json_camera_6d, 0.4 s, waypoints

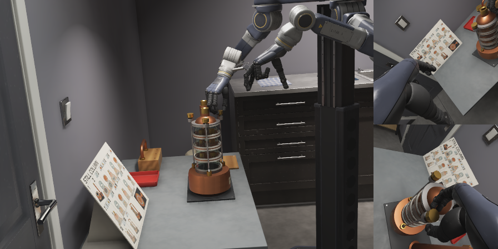R 136 -59 1905, 8 96 25, -71 23 -66, 33, tips 15 23 124, 23 70 125, 6 71 125, -10 40 66, -21 39 59. L 258 -124 1481, 8 97 25, 96 0 -29, 96, tips 15 12 123, 24 -106 124, 6 -106 125, -10 -41 66, -21 -39 60. Base. Camera 753, -8 -97 -24
{"right": {"position": [0.136, -0.059, 1.905], "rotation": [0.698, 0.130, -0.704, -0.712, 0.230, -0.663], "gripper": 0.033, "thumb": [0.015, 0.023, 0.124], "index": [0.023, 0.070, 0.125], "middle": [0.006, 0.071, 0.125], "ring": [-0.010, 0.040, 0.066], "little": [-0.021, 0.039, 0.059]}, "left": {"position": [0.258, -0.124, 1.481], "rotation": [0.277, -0.257, 0.926, 0.958, -0.004, -0.288], "gripper": 0.096, "thumb": [0.015, 0.012, 0.123], "index": [0.024, -0.106, 0.124], "middle": [0.006, -0.106, 0.125], "ring": [-0.010, -0.041, 0.066], "little": [-0.021, -0.039, 0.060]}, "base": [0.000, 0.000, 0.000]}

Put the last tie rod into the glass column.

{"right": {"position": [0.136, -0.060, 1.904], "rotation": [0.994, -0.059, -0.091, -0.073, 0.257, -0.964], "gripper": 0.033, "thumb": [0.015, 0.023, 0.124], "index": [0.023, 0.070, 0.125], "middle": [0.006, 0.072, 0.126], "ring": [-0.010, 0.040, 0.065], "little": [-0.021, 0.039, 0.059]}, "left": {"position": [0.258, -0.123, 1.481], "rotation": [0.277, -0.257, 0.926, 0.958, -0.005, -0.288], "gripper": 0.096, "thumb": [0.015, 0.012, 0.122], "index": [0.024, -0.107, 0.124], "middle": [0.006, -0.106, 0.125], "ring": [-0.010, -0.041, 0.065], "little": [-0.021, -0.039, 0.060]}, "base": [0.000, 0.000, 0.000]}
